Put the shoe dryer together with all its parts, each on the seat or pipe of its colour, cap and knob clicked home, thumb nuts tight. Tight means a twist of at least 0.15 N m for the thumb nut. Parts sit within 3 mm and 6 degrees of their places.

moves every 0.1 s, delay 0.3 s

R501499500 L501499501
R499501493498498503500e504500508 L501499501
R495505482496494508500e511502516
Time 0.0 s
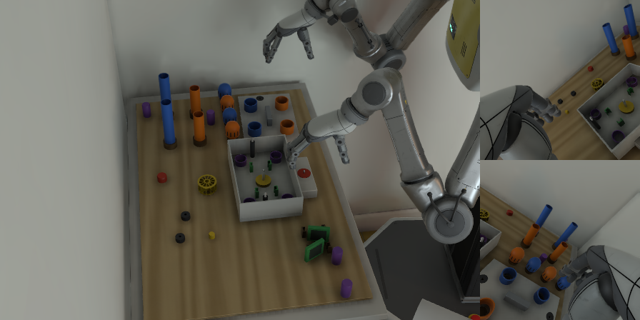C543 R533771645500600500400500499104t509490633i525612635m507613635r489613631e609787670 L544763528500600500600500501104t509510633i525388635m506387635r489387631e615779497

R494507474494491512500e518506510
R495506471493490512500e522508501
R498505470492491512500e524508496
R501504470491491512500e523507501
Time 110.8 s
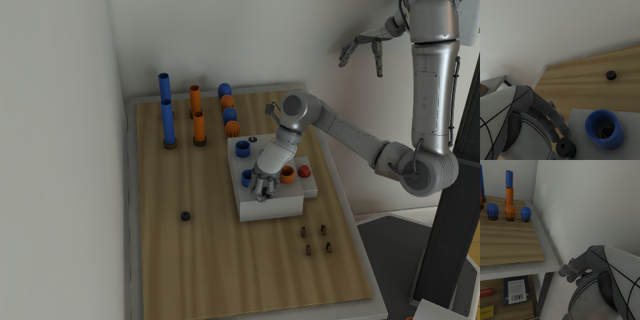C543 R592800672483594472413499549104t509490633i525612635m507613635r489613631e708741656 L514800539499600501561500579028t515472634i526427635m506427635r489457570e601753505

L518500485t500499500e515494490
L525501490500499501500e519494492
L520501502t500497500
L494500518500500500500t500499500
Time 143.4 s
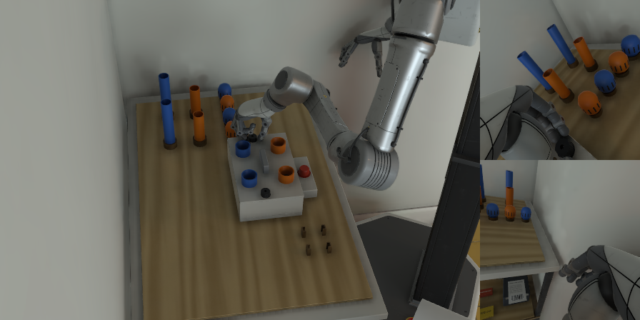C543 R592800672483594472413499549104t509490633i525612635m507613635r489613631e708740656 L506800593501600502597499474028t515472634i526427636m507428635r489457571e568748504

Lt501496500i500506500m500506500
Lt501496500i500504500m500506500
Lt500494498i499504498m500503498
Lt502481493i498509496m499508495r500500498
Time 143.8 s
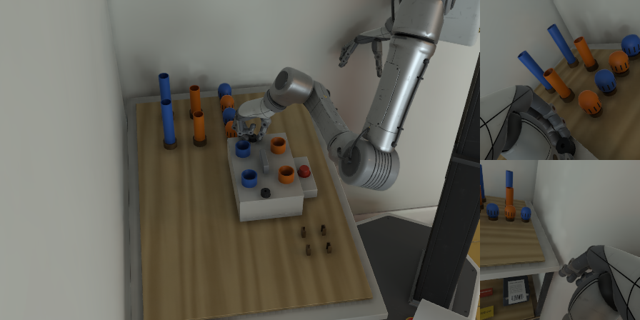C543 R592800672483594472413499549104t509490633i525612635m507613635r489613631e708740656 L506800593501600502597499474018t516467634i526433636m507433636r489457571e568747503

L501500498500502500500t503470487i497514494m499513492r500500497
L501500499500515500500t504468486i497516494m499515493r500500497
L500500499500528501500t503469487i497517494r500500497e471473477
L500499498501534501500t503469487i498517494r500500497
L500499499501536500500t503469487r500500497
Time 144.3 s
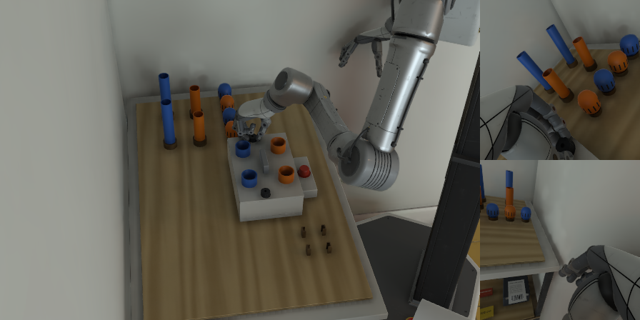C543 R592800672483594472413499549104t509490633i525612635m507613635r489613631e708740656 L506801593501600502595499470014t516464633i525434635m506434635r489457569e568747503

L500500499501537500500t503469486r500500497
L501500499501537500500t503469486r500499497
L501499500501536500500t503469487r500499497
L501499500501534500500t503469487
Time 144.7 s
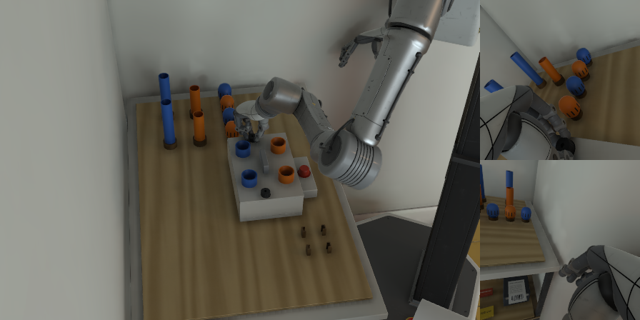C543 R592800672483594472413499549104t509490633i525612635m507613635r489613631e708740656 L506801593501600501569500427013t516464634i526434635m506435635r489457565e555734492

L501499499501522500500t503469487r500499498
Lt502469486
Lt502469487r500499499
Lt502469487i497518493r499498499
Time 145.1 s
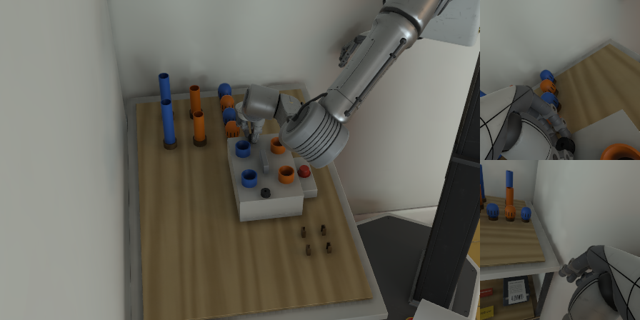C543 R592800672483594472413499549104t509490633i525612635m507613635r489613631e708740656 L506801592500600501526501404013t516464634i526434635m505436635r489456562e536715490

L501500499500500500500t502470487
Lt502470487
Lt502470487
Lt502470487i496518493
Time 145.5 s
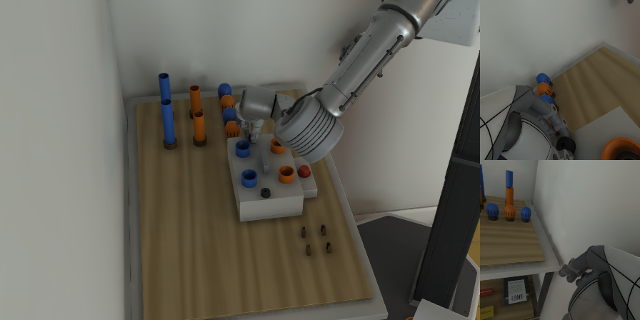C543 R592800672483594472413499549104t509490633i525612635m507613635r489613631e708740656 L506801592501600502524502403013t516464634i526434636m506436635r489454560e534712491

L501500499500500500500t502470487
Lt502470487
Lt502470487
Lt502470487
Lt501471488m500512494
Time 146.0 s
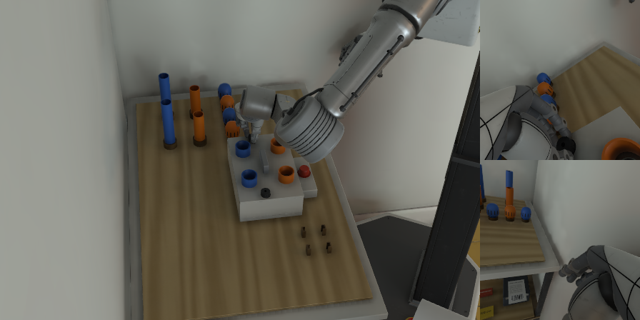C543 R592800672483594472413499549104t509490633i525612635m507613635r489613631e708740656 L506801592500600502524502403013t516464634i526434636m506436635r488453560e534712491

Lt500486495i498509497m500506497
Lt500501500i500500501m500500501
Li500499500m500499500
hold
Lt500500499i500500499m500498499
Lt500501500i500499500m500498500
Lt499505500i500495500m500493500r500501501
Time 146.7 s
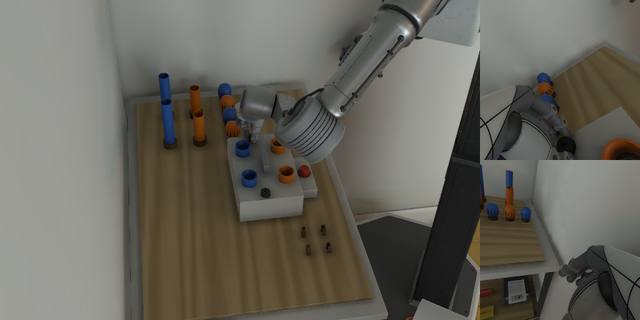C543 R592800672483594472413499549104t509490633i525612635m507613635r489613631e708740656 L506800592500600502524502403016t516466634i527432636m505435635r488453560e534712491

Lt499506500i499494499m501492500r500502505
Lt499504500i499497499m501493500r500501505
Lm501498501r501501506
Lr501501506
hold
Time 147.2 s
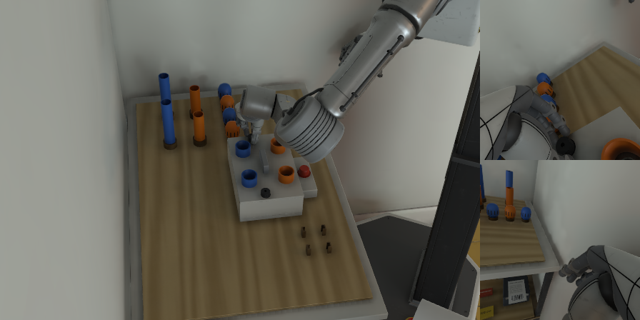C543 R592800672483594472413499549104t509490633i525612635m507613635r489613631e708740656 L506801592501600502524501403026t515470634i526428636m506429635r488454562e534712491

Lr500501504
hold
hold
hold
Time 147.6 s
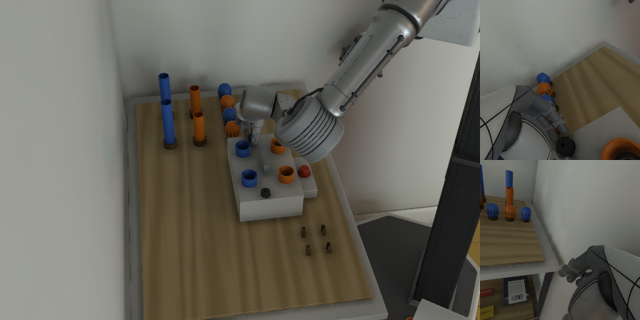C543 R592800672483594472413499549104t509490633i525612635m507613635r489613631e708740656 L506801592501600502524501403029t515472634i526427635m507427636r489456569e534712491

hold
L500500498500501500500
hold
L500500498501501499500
hold
L501500499500500500500
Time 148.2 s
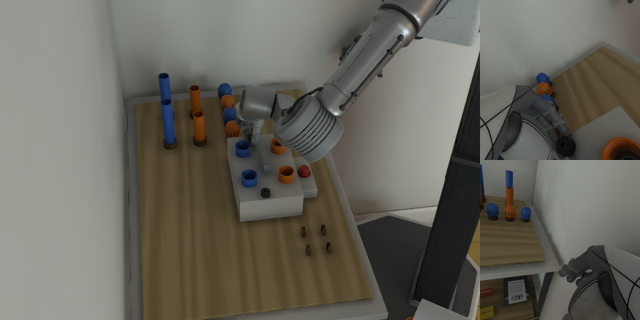C543 R592800672483594472413499549104t509490633i525612635m507613635r489613631e708740656 L506801592501600501523501403029t515472634i526427635m507427636r489456571e533711491

Lt500501501i500499501m500499500
L502490500t499505501i500495501m500495500
L502475500t499508500i500492500m500492499
L497462504t499508500i500492500m500492500
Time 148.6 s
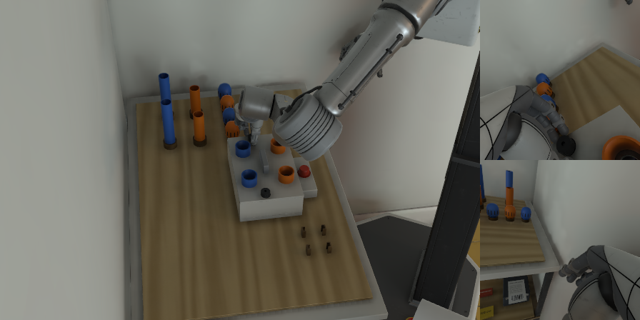C543 R592800672483594472413499549104t509490633i525612635m507613635r489613631e708740656 L506801592501600502523502403029t515472634i526427635m507427636r489456571e533711491

L491455511m500495500
L483455519i500498500
L477459526
L473464531
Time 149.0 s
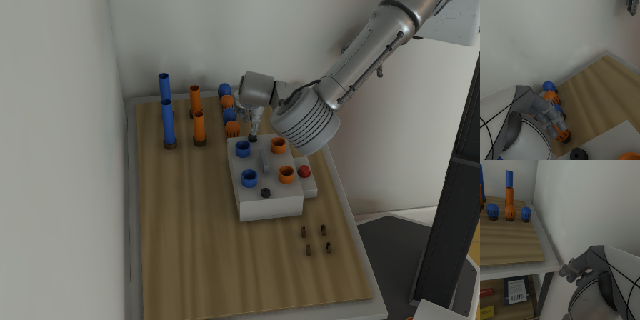C543 R592800672483594472413499549104t509490633i525612635m507613635r489613631e708740656 L505788594501600502523502403045t514480634i526419636m507419635r489456571e531705489

L470469534
L468473537
L467476538
L468480537500495500500
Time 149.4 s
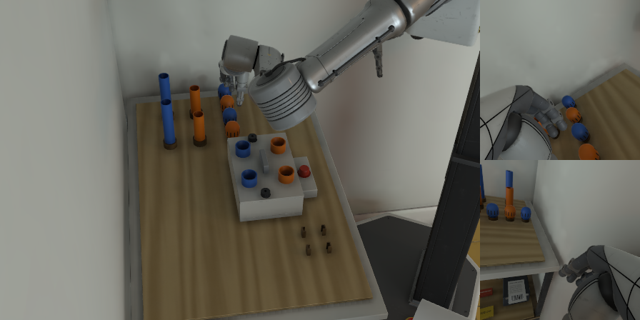C543 R592800672483594472413499549104t509490633i525612635m507613635r489613631e708740656 L495772606501600502523501403047t513481634i526418636m507418635r489456571e520696496

L468484536500489501500
L469492535500484501500e487514541
L469503535500481501500e490520545
L473517531500481501500
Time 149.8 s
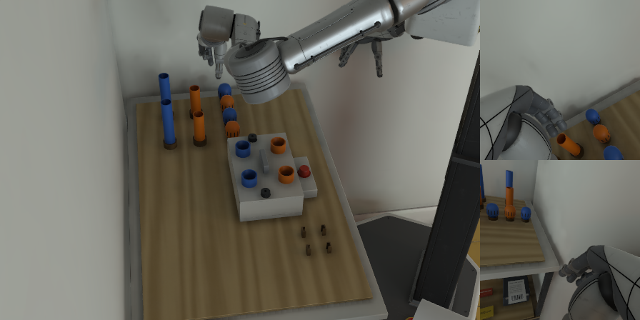C543 R592800672483594472413499549104t509490633i525612635m507613635r489613631e708740656 L480762623502600501527501404047t513481634i526418636m507418635r489456571e509692512

L479531525500481501500
L486542516500480502500
L493548508500480502500
L498546502500483502500
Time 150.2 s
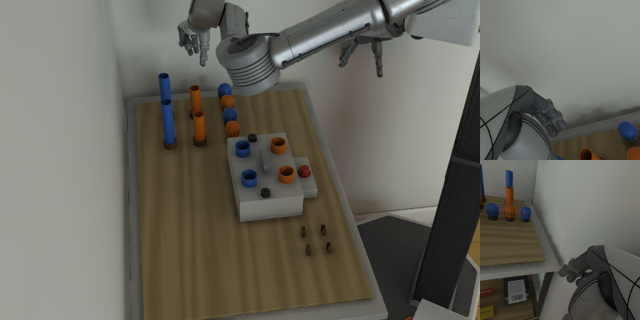C543 R592800673483594472413499549104t509490633i525612635m507613635r489613631e708740656 L467765638502600501552500414047t513481634i526418636m507418635r489456571e505699529

L500539499499486502500
L501526498500490501500
L502512498
L502503497500499501500
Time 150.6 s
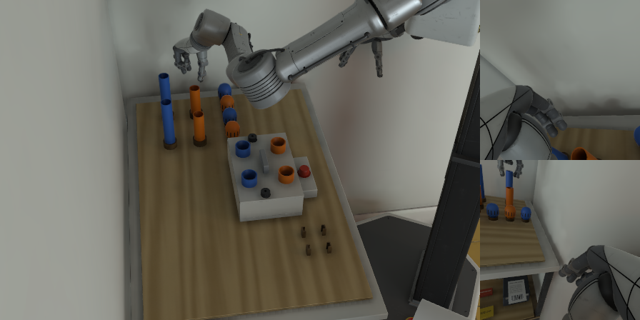C543 R592800672483594472413499549104t509490633i525612635m507613635r489613631e708740656 L464786642501600500574499433047t513481634i526418636m507418635r489456571e513720542

hold
Lt500498500i500501500
L500505499t501495500i500504500m500504500
L500514498t501494500i500505500m500505500e501503510
